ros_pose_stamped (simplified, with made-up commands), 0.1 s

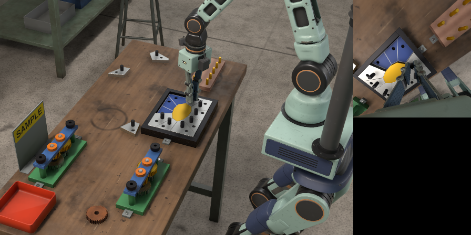R 405 31 53, 1 0 -100, -29 -96 0, 13. Base. Camera -248 1374 1126, 37 -70 -62, -87 -49 3
pose: {position: {x: 0.4045, y: 0.0311, z: 0.0530}, orientation: {x: -0.989, y: 0.146, z: -0.003, w: 0.001}}
gripper: {position: 0.0128}
base: {forward: 0.0000, left: 0.0000, turn_left: 0.000}

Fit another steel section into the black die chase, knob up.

pose: {position: {x: 0.4038, y: 0.0314, z: 0.0521}, orientation: {x: -0.989, y: 0.146, z: -0.003, w: 0.001}}
gripper: {position: 0.0270}
base: {forward: -0.0002, left: 0.0002, turn_left: 0.000}
